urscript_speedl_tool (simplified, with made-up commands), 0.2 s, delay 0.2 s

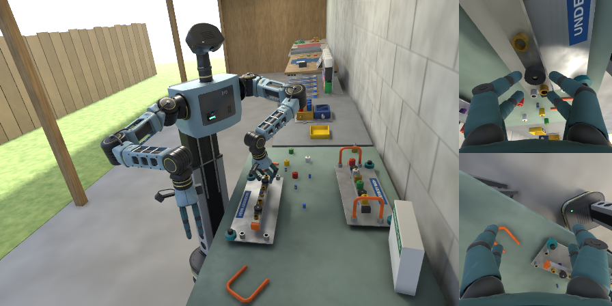R -194 577 747, 1 100 0, -26 0 97, 112, tips 18 -65 131, 19 65 131, -19 65 131, -19 -65 131. L 86 677 1138, 18 95 25, -82 0 57, 40, tips 19 28 131, 19 -28 131, -19 -28 131, -19 27 131. Base. Camera 1607, -5 43 90, 99 12 0

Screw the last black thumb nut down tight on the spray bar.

right: speedl(in_tool([0.000, 0.000, 0.000, 0.00, 0.00, 0.00]), a=5)
right: rq_move(0)
right: set_thumb([0.000, 0.000, 0.000])
right: set_index([0.000, 0.000, 0.000])
right: set_middle([0.000, 0.000, 0.000])
right: set_ring([0.000, 0.000, 0.000])
left: speedl(in_tool([0.008, 0.033, -0.001, -0.68, 0.01, -2.02]), a=5)
left: rq_move(163)
left: set_thumb([0.000, 0.000, 0.000])
left: set_index([0.000, 0.000, 0.000])
left: set_middle([0.000, 0.000, 0.000])
left: set_ring([0.000, 0.000, 0.000])
set_base([0.000, 0.000, 0.00])
